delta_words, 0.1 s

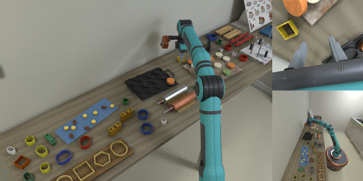R 296 1087 1531, 0 100 0, 5 0 -100, 48. Camera 1181, 0 67 74, 100 0 0

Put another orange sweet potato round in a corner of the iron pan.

R right 12 away 6 cw 7 open 7
